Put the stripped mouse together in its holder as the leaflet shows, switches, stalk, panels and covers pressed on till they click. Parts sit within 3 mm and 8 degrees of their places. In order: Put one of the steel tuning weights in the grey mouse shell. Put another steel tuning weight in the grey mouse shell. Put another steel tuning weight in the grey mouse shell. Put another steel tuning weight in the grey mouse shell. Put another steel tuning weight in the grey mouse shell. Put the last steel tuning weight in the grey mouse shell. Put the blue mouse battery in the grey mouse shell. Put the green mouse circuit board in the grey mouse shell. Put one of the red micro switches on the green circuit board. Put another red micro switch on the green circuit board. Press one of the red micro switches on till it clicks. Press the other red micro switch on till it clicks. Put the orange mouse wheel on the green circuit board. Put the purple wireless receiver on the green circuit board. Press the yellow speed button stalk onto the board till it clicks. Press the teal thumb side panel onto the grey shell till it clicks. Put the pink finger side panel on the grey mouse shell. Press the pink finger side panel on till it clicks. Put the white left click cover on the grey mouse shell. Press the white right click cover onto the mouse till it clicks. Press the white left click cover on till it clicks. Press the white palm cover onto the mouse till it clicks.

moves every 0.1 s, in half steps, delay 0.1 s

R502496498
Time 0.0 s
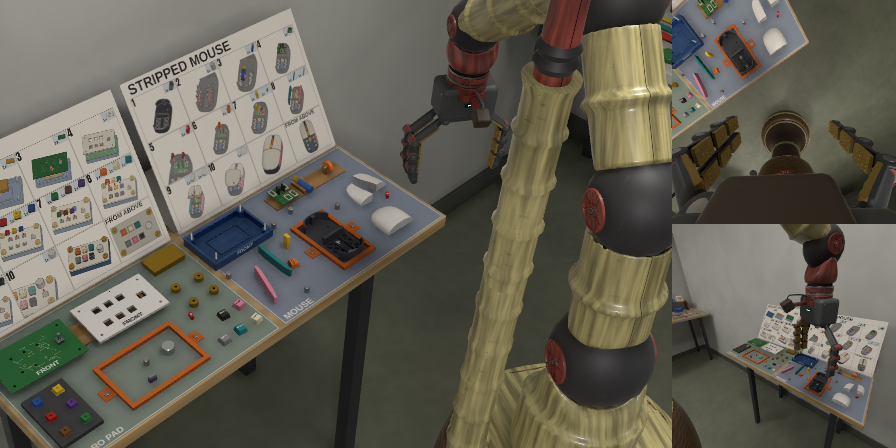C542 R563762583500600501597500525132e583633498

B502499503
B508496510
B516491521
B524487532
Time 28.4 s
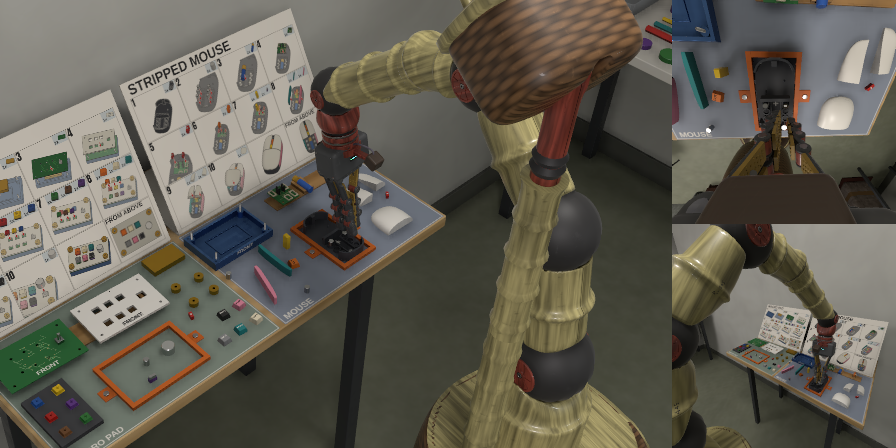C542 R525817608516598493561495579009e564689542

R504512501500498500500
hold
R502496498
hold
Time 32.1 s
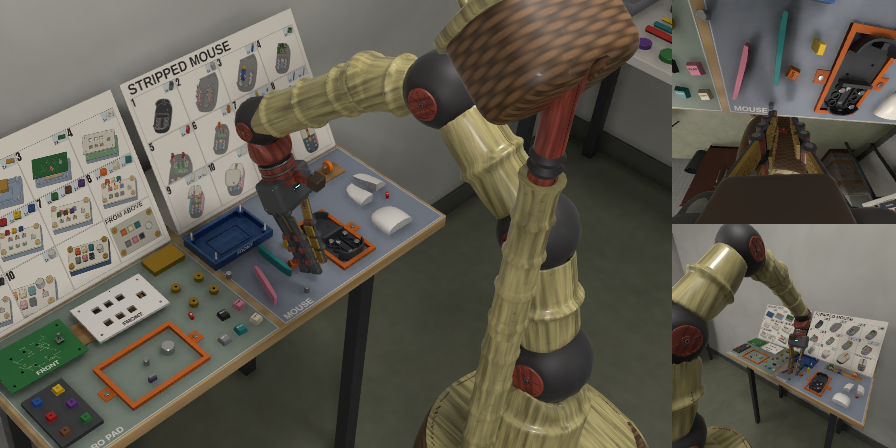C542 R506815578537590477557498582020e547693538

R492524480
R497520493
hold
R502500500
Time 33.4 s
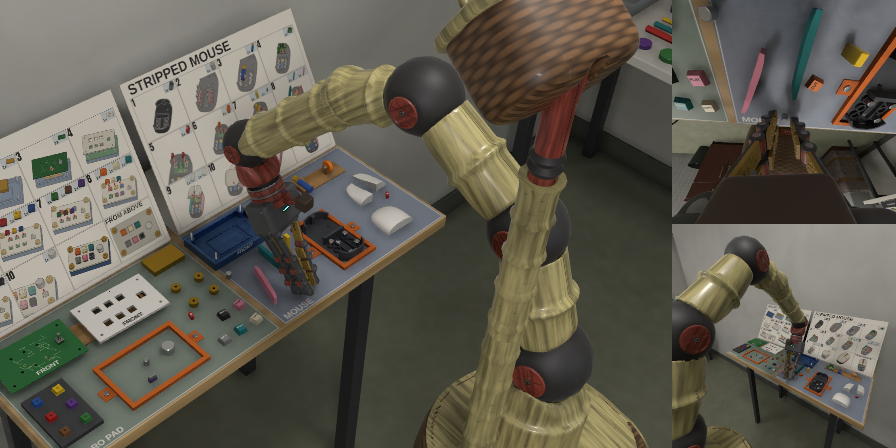C542 R504823576538589475557499582020e543698540

R502496498500500502488
hold
hold
hold
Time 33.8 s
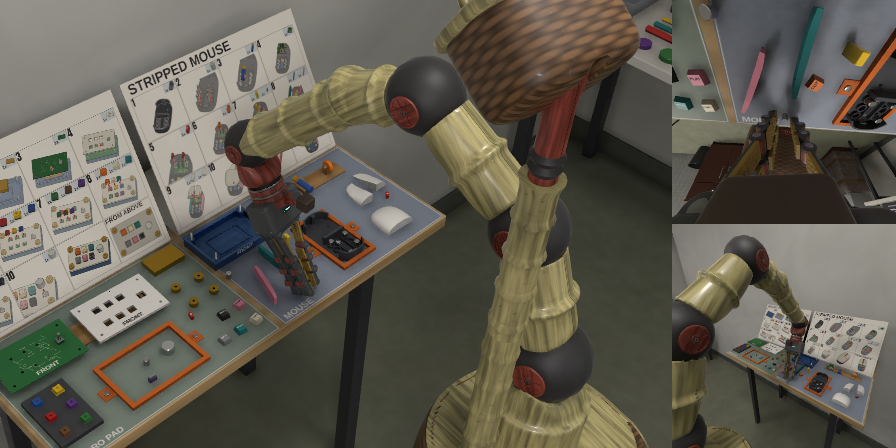C542 R505823576537589474557500582018e543697540

hold
hold
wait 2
R504482501500502500500
R505464505498506500497
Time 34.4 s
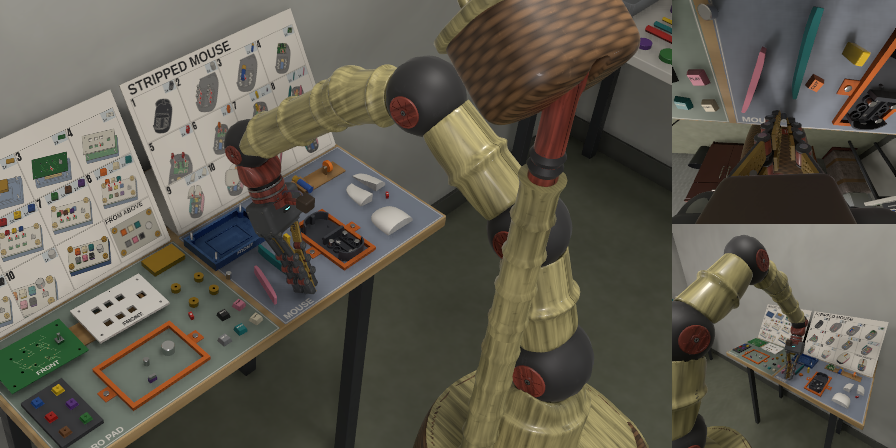C542 R505823576538589474557500582009e543697540

R518450522498518500500
R532448544496530501500
R551460568494542501500
R560478582493548503500
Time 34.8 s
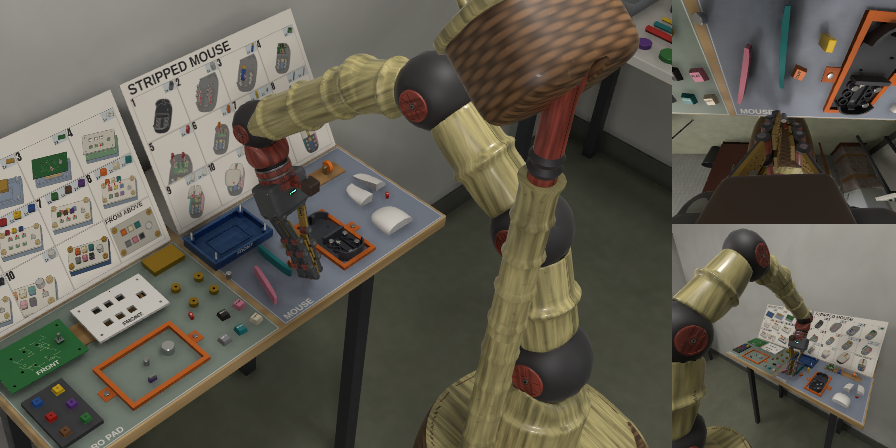C542 R508814582533589467568501573009e550695544

R562494583493548503500
R554504573496542501500
R540518552496530501500
R526530532498518500500
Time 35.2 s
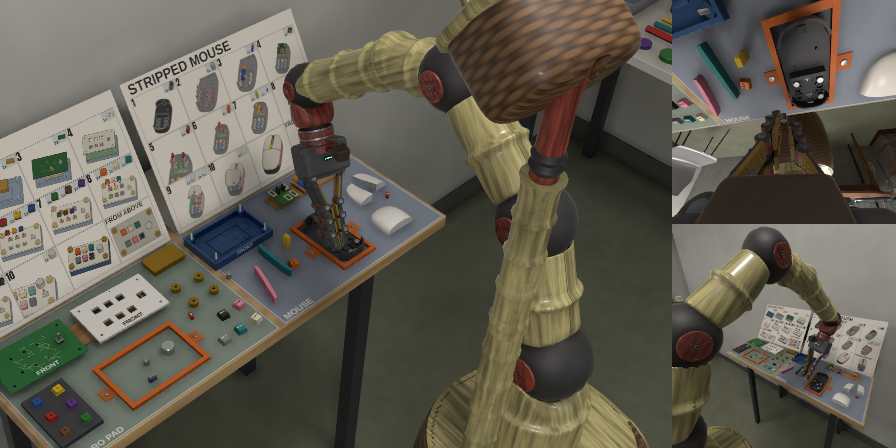C542 R520813598519587455588505548009e557698555

R514532513500508500500
R505522503
R502510498
hold
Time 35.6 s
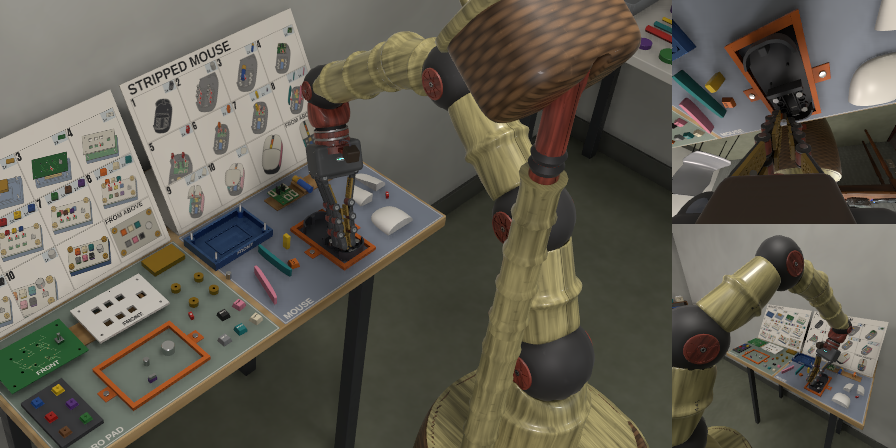C542 R522819601516587453590506543009e557700559

hold
hold
R500500500500494500500
R498502500502490500500
R500502500
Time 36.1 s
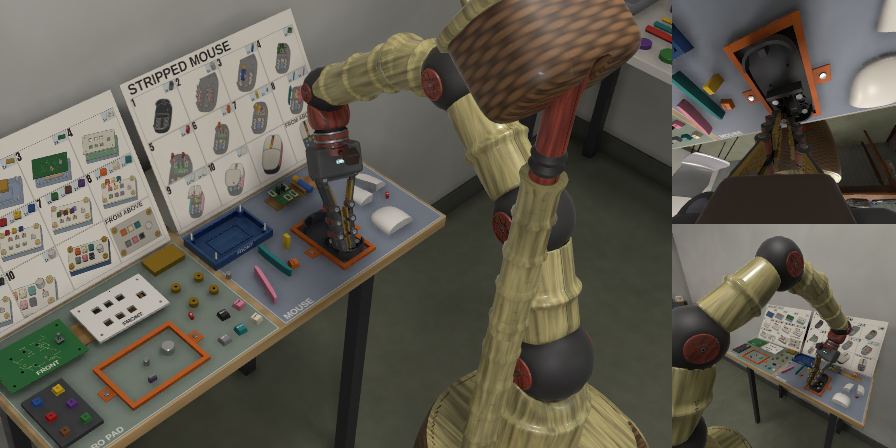C542 R522820601518587454589506545009e556701559

R502500498502496502500
R504500499
R502500498
R502500498
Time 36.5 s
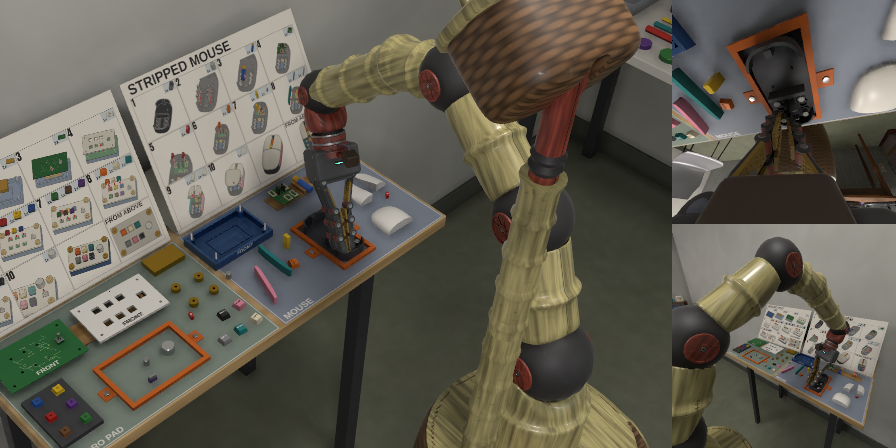C542 R522821601518588455588506548009e556701558

R502502498
hold
R502498500
hold
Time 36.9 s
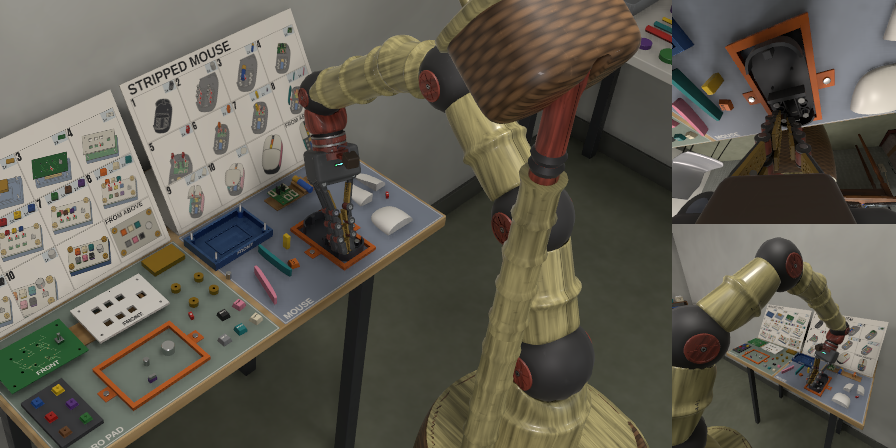C542 R522821601518588455588506548009e556701558

hold
R502498498500500500503
hold
hold
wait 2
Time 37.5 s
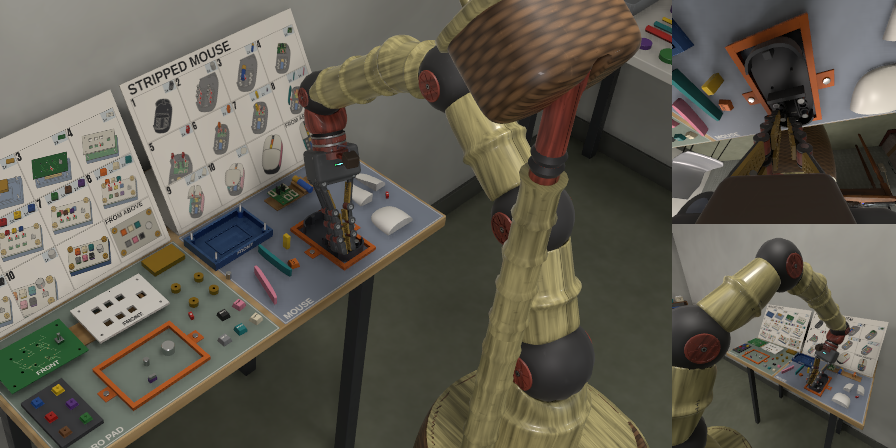C542 R522821601518587455588506548012e556701559

hold
R502482498
R498466498500498500508
R481450492504492501500
R459448483506484501500
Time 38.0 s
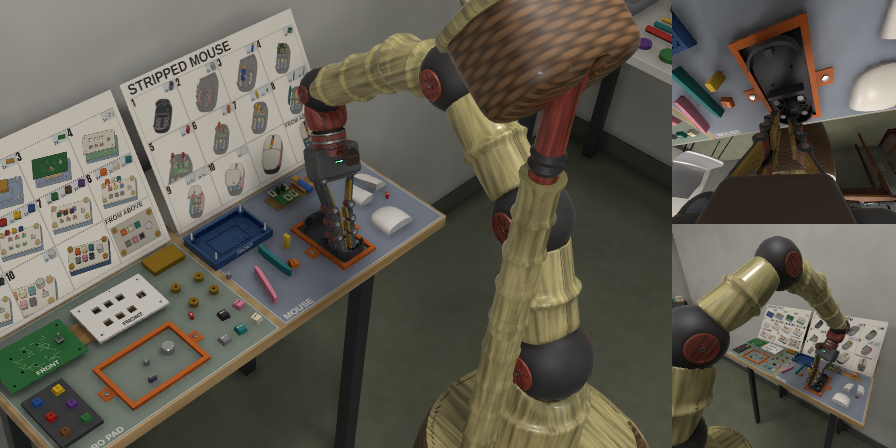C542 R521817600519587455587506549018e556699556

R432460475509474504500
R415478467511468504500
R410492464511464506500
R413496467513464507500
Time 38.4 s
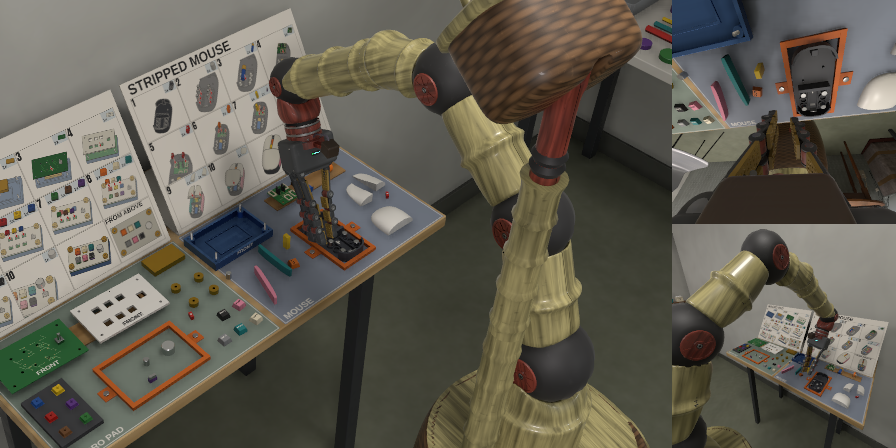C542 R507811595524591466577504564020e549697548

R417496470512464509500
R417496470512464511500
R415498467510464510500
R413498467510466510500
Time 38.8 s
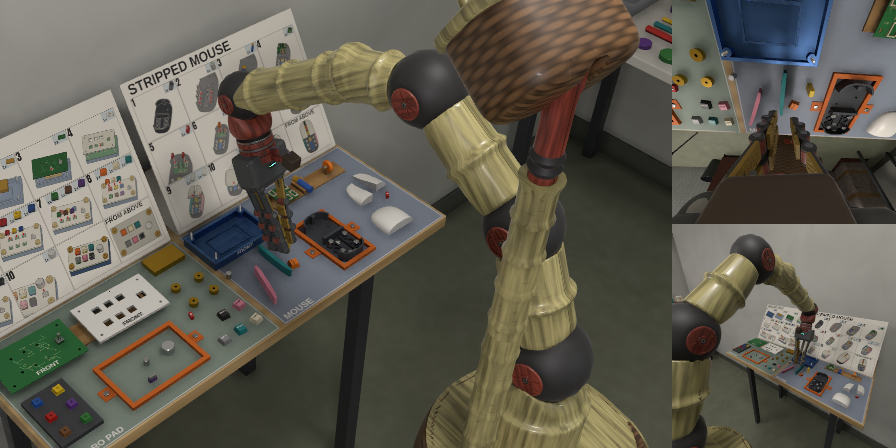C542 R489811589526594480558501582020e541697541

R413502467508470512500
R422510471506474510500
R449526481505482507500
R473536490503490505500
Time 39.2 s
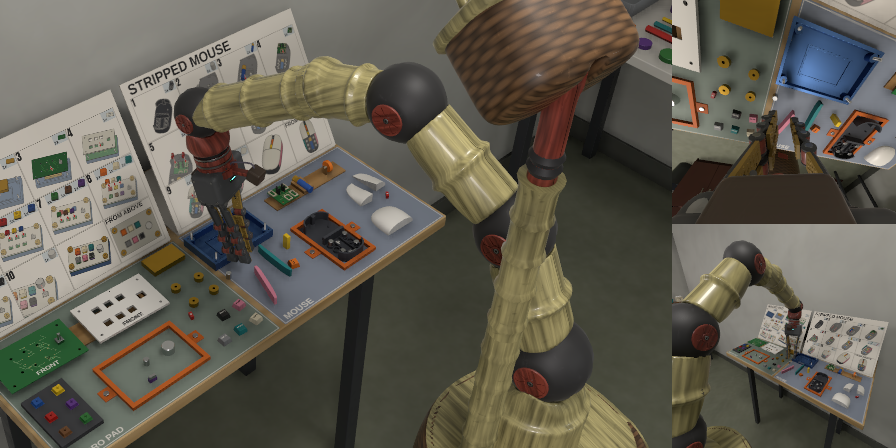C542 R472813583524597491540499592020e534700537

R495536497499496504500
R500524498
R502510498
hold
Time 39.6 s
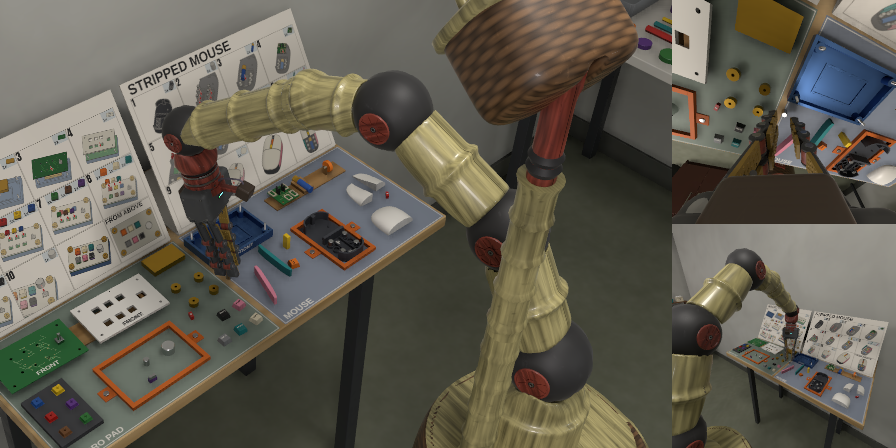C542 R470820582523597491537500593020e532702538

hold
hold
hold
R504506501
R504512501
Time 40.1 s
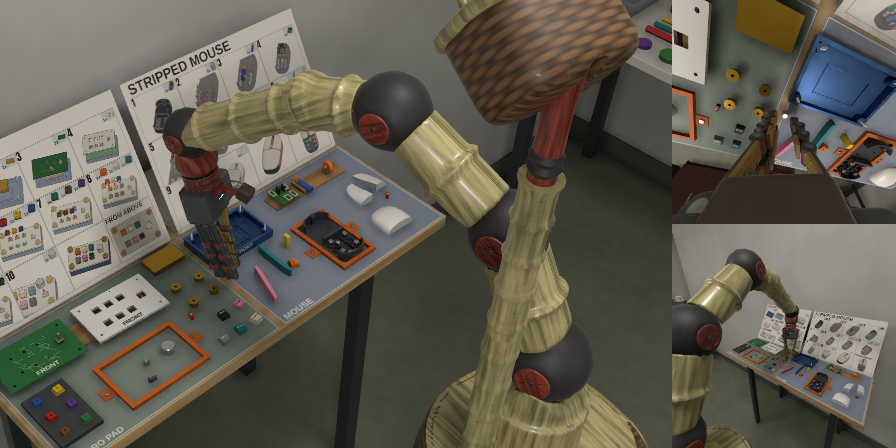C542 R470820582523597491537500593020e532702538

R502514500
R502508500
hold
hold
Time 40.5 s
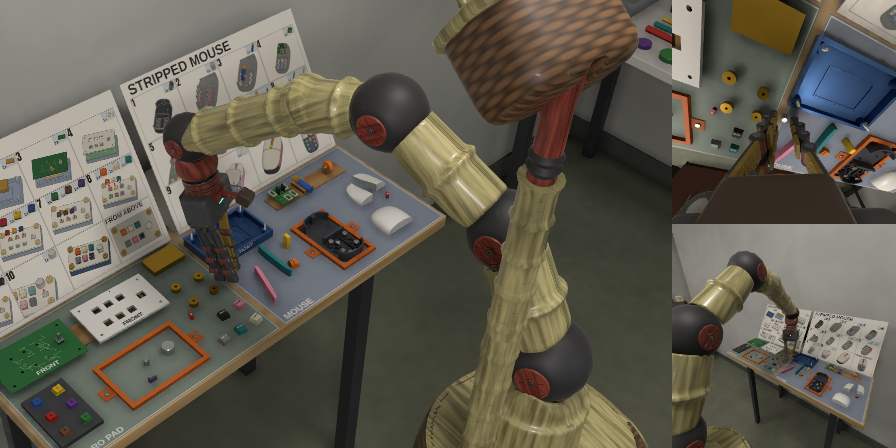C542 R470823582523597491537500593020e531704538

hold
R502496498502500500489
hold
hold
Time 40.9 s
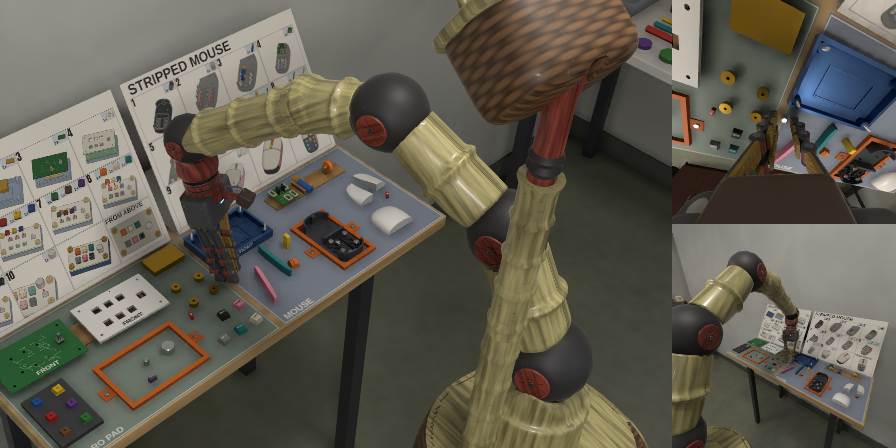C542 R470823582522597492537499593020e532703538

hold
hold
hold
hold
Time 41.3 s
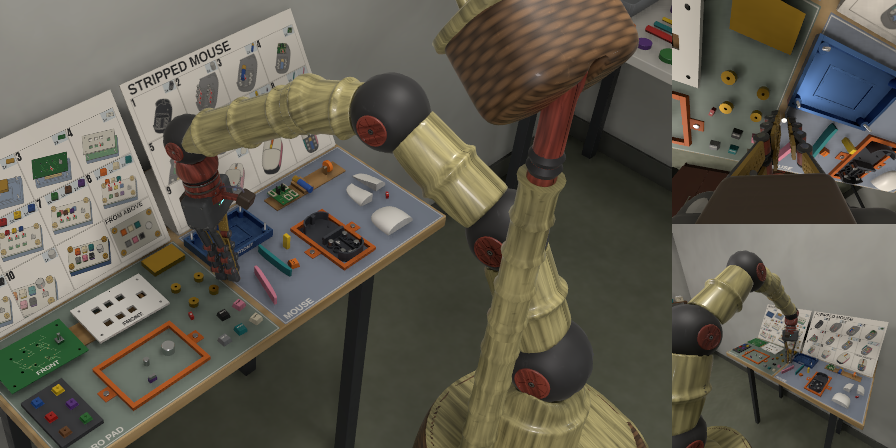C542 R470823582522597492537499593009e532703538

R502498500500500500497
hold
hold
R502482498
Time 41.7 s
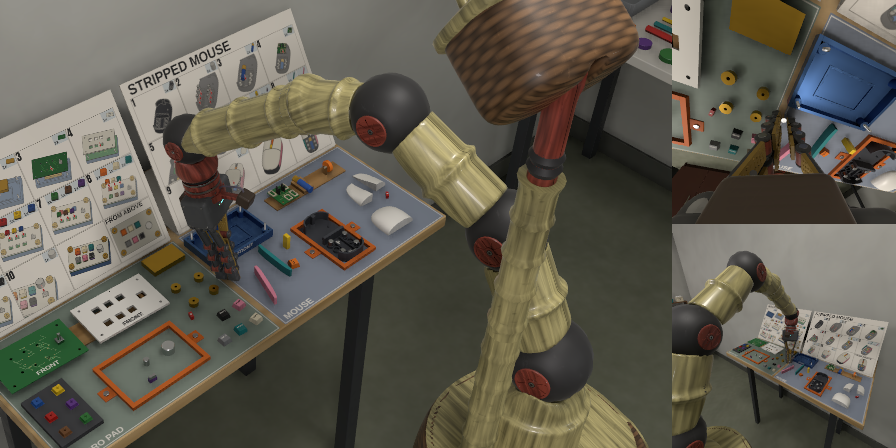C542 R470823582523597492537499593009e531703538

R506464499
R519444508500502502500
R539438517500504502500
R567448531500508500500
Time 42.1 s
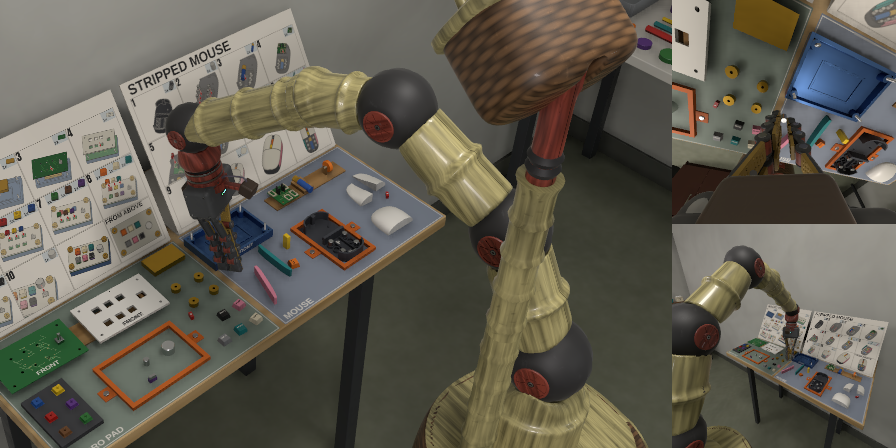C542 R473814584522597492538499592009e536699537

R589466542500512500500
R602484549498514500500
R606492549498514500500
R606496549500514498500
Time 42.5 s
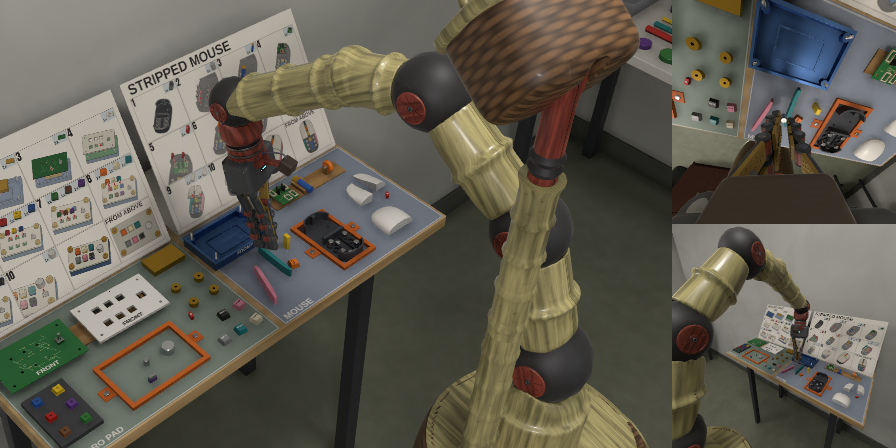C542 R492810593520597489546500589009e548693539

R606496549500514498500
R604496549500514498500
R604500547500514498500
R595506543502512498500
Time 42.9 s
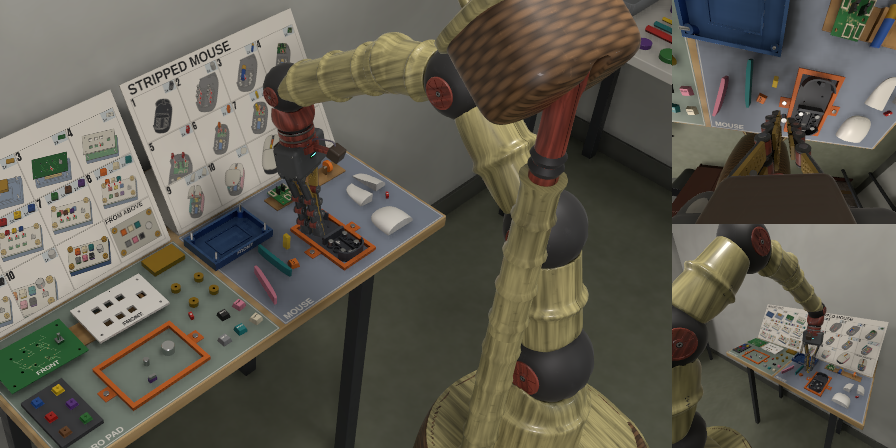C542 R513810603520597487555500584009e558690542

R584516537502510498500
R558528527500506498500
R535538516500504498500
R515536507
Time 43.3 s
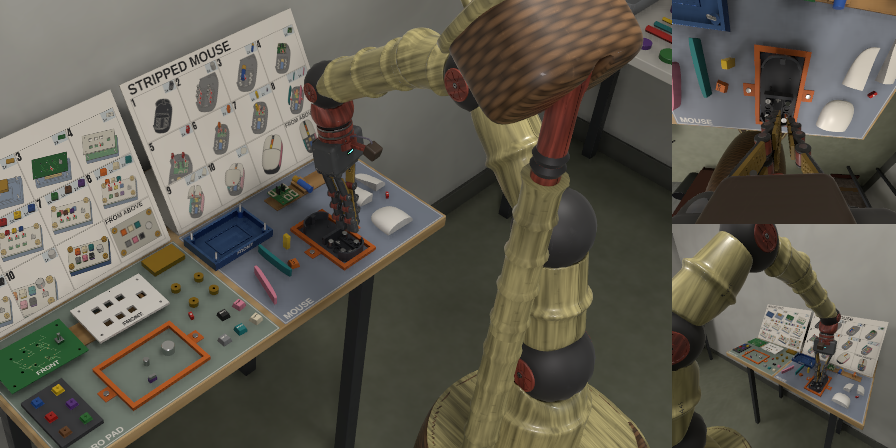C542 R525816609519597486559500581009e562691546

R506524501
R500510498
hold
hold
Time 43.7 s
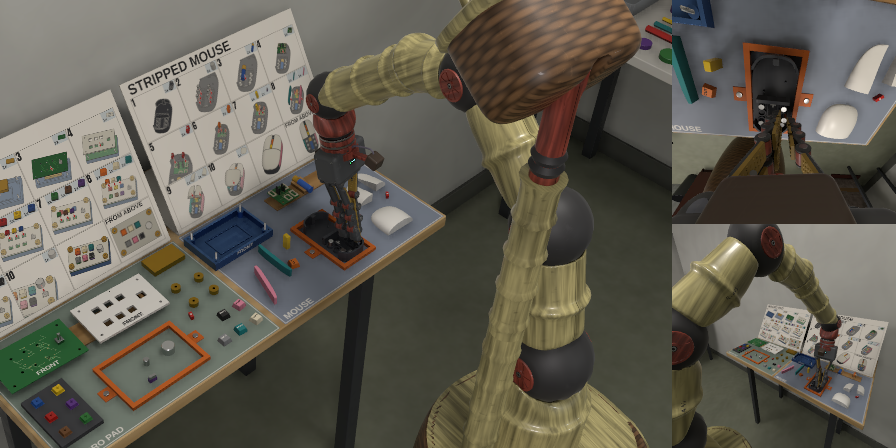C542 R526820609520597486559499580009e561692547

hold
R502500500
R502502498500498500500
R502504498
R502502498500496500500
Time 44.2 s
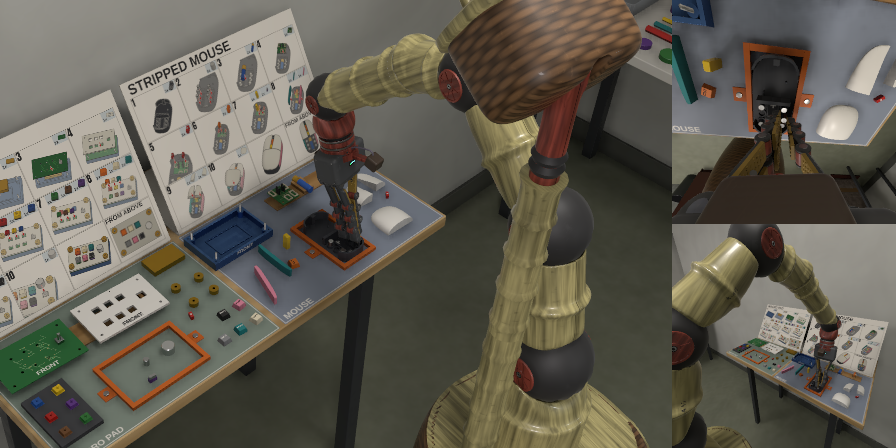C542 R526820609520597487559499581009e561693547

R502502498
R502502498498496500500
hold
hold
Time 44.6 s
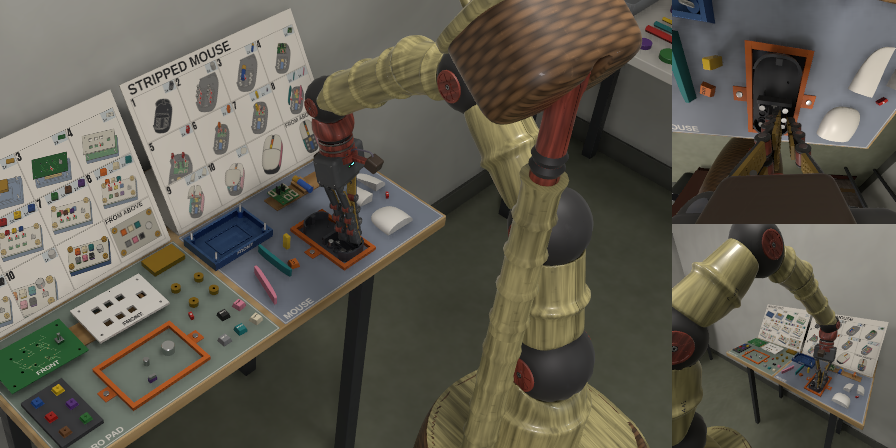C542 R526821608521597486557500582009e560693548

hold
R502496498
hold
R502498500500500500504
hold
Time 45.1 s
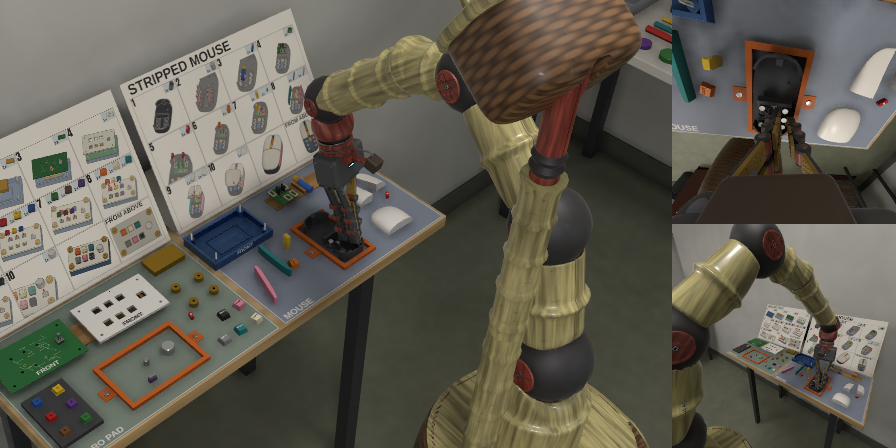C542 R526821608521597486557500582009e560693548

hold
hold
hold
hold
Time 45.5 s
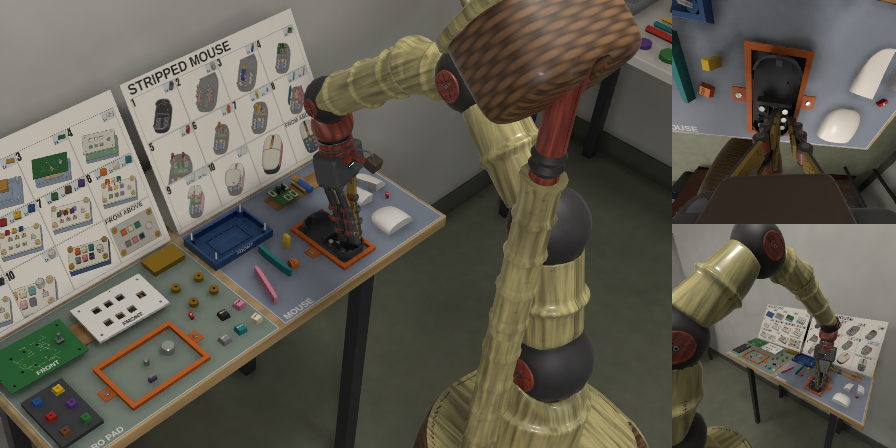C542 R526821609521597486557500582013e560693548

R502480498
R497466495500498500507
R478456479502494500500
R456464456500486500500
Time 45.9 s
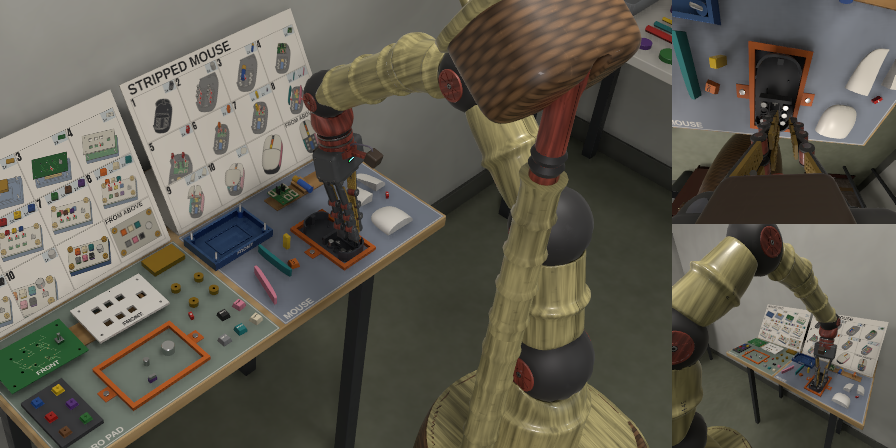C542 R524816607521597487555499583020e561691545

R434476437500480500500
R422488426498474500500
R417498421498472498500
R417498421498468498500
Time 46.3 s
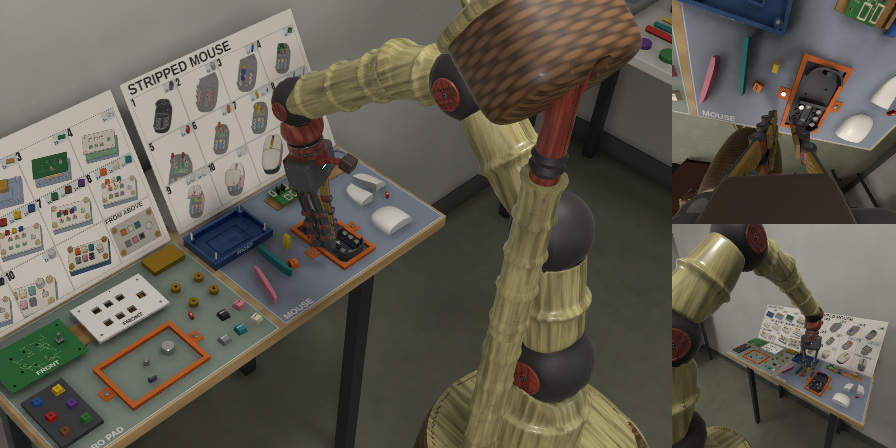C542 R509814593524597491541499591020e555690537

R417498421498466500500
R417496421498466502500
R417498421498466500500
R416498423498464500500
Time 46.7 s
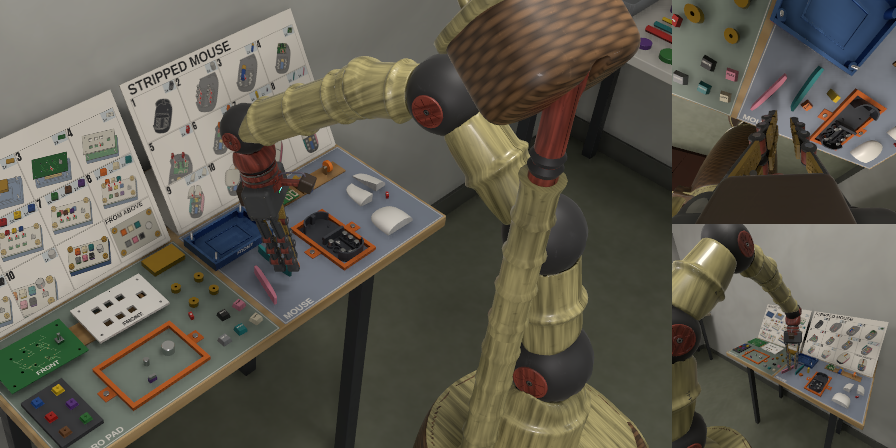C542 R492814577527596496518499598020e547691530

R416498423498462500500
R416496423500462500500
R417496421500462500500
R417496421498464500500
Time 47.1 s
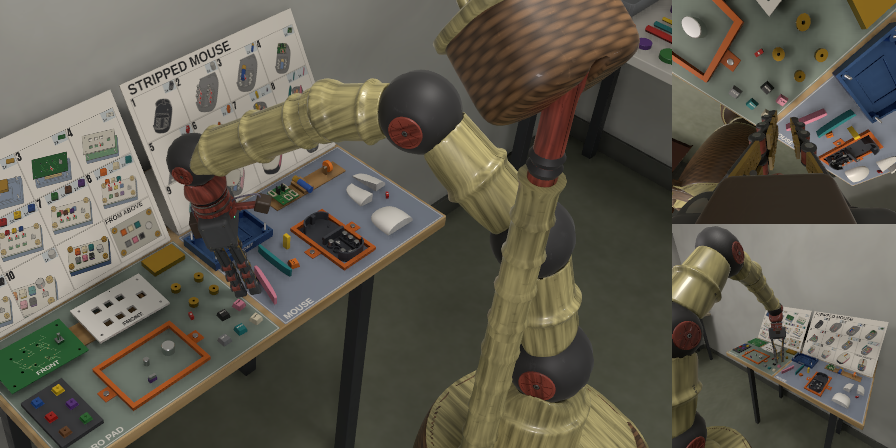C542 R474814562528596504491498600020e537694522

R419498421498466500500
R416498423500466502500
R416496423500468502500
R418496423500470500500
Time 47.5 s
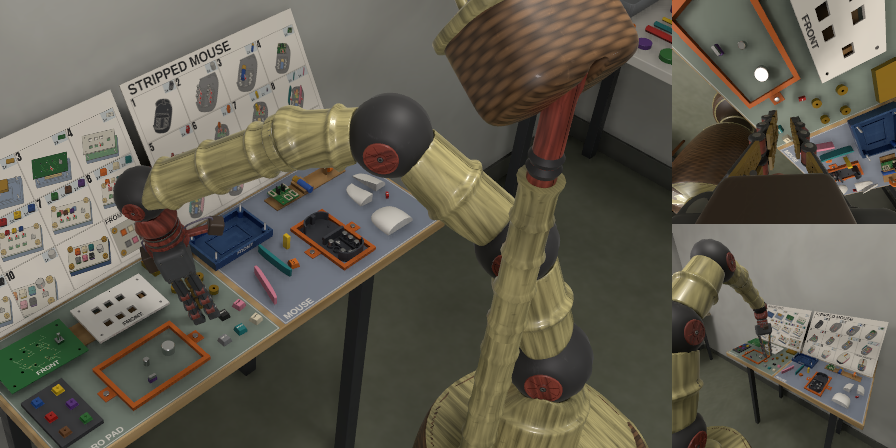C542 R457814546527596511468498595020e528698515

R423500428498474500500
R432504434500478500500
R447510450500484502500
R463520463500488502500
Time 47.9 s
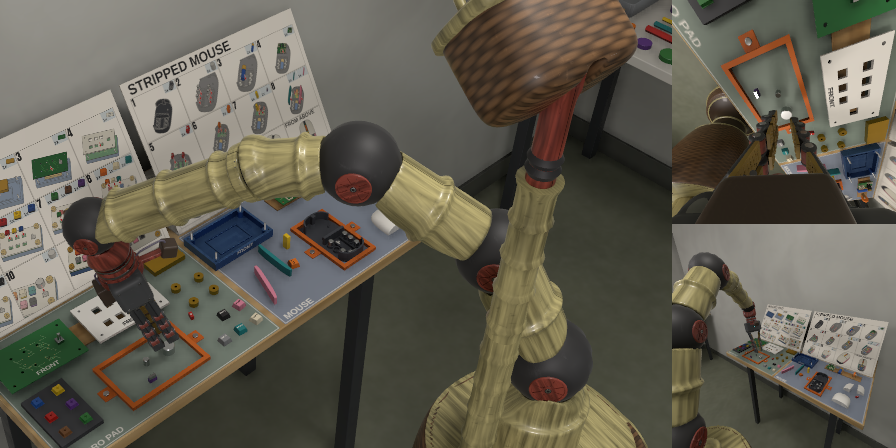C542 R442815533526595515453499588020e519704508

R481522482
R495520493500496502500
R502510498
hold
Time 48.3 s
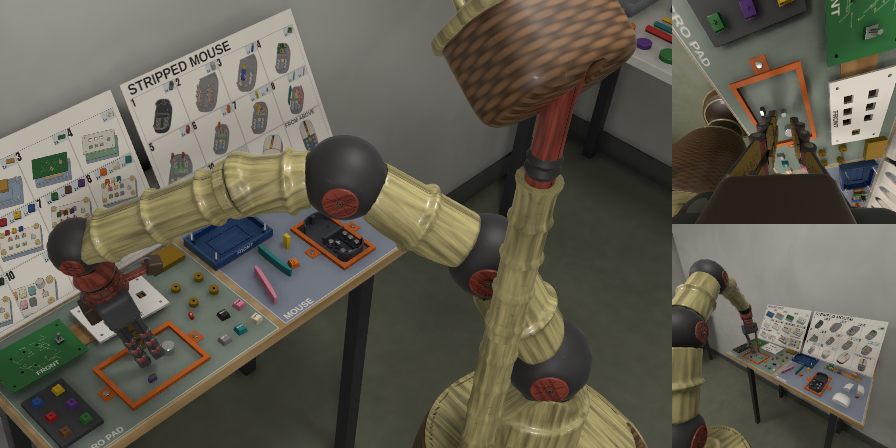C542 R439819530525595516450499587020e516707507

hold
hold
R504506501
R504514501498500500500
R504516501
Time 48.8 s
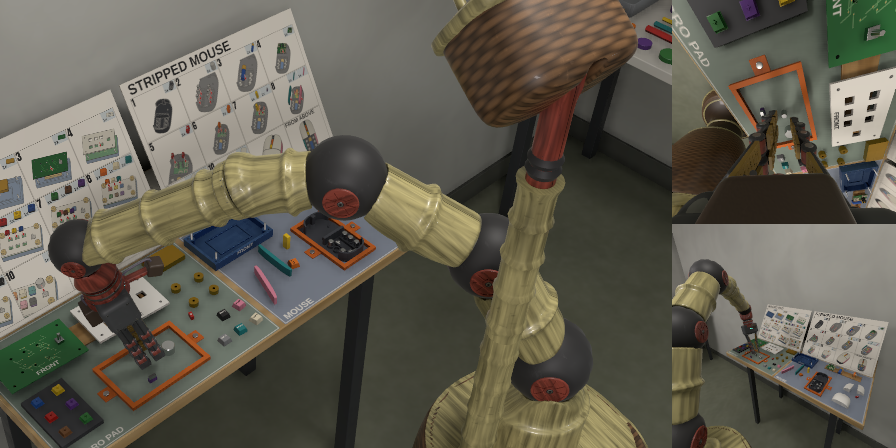C542 R439820530525596516450498587020e516707507

R502510500
hold
hold
R502496498500500500489
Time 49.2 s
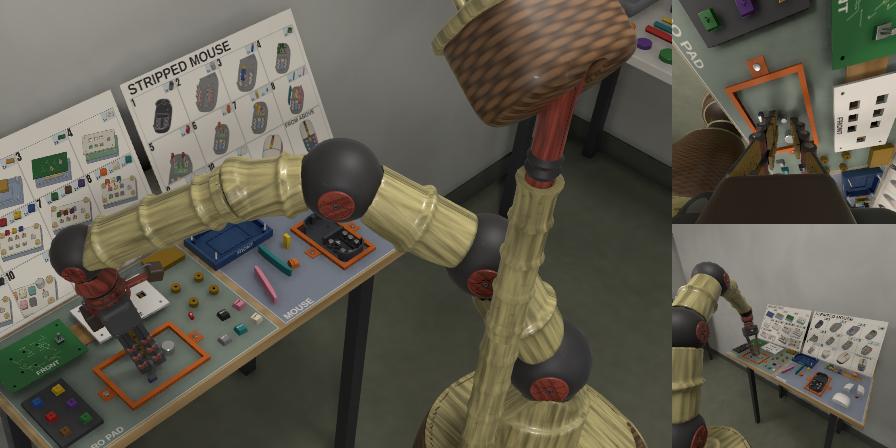C542 R439823530525596515450499587020e515708508

R502496498
hold
hold
hold
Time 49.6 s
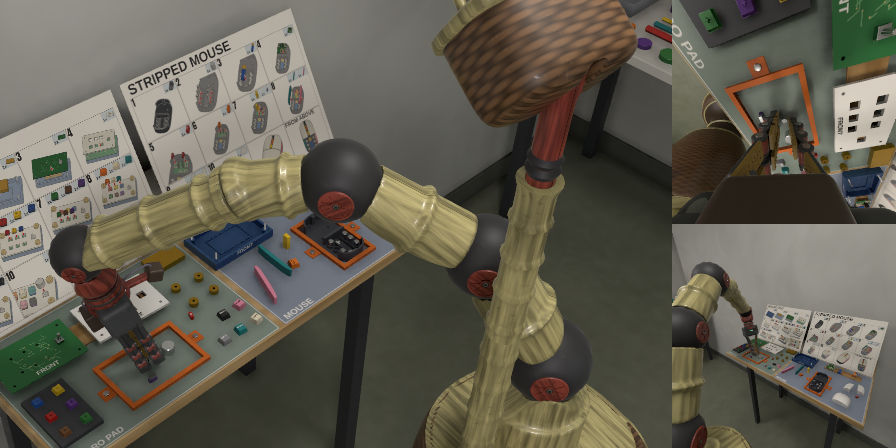C542 R439823530526595515450500587010e515708508

hold
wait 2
R504482501
R505466503
R519450514500502502500
